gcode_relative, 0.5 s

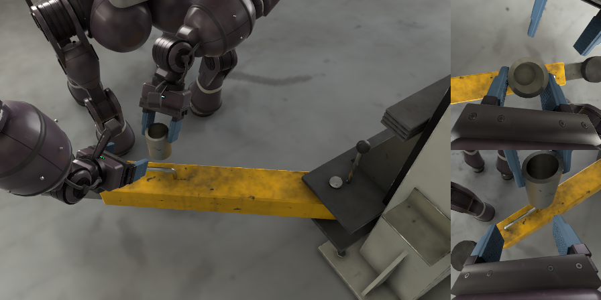R 496 -225 384, -38 71 -59, 88 47 0, 80. L 481 -130 402, 34 -46 -82, -80 -60 1, 51. Camera 1057 -326 1109, -51 33 -79, 54 84 0

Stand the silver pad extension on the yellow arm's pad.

T1 G91 G1 X0.5 Y-0.7 Z2.5 A0.4 B0.3 C1.6 S79.6
T2 G91 G1 X-26.5 Y-17.6 Z-2.6 A-0.4 B-0.3 C-5.5 S41.2
